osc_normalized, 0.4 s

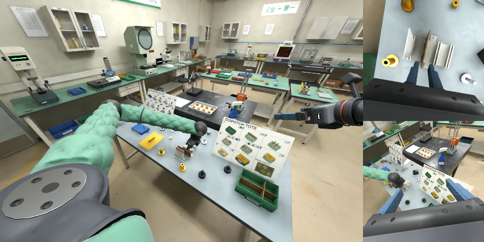R 673 -61 526, 56 63 -54, 76 -65 4, 110. L 658 353 108, 0 31 -95, 100 -1 0, 24. Base. Camera 136 53 758, 67 47 -57, 57 -82 0

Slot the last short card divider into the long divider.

[0.000, 0.000, 0.000, 0.000, 0.000, 0.000, -1.00, -0.002, 0.069, -0.221, 0.000, 0.000, 0.000, 0.56, 0.000, 0.000, 0.000]
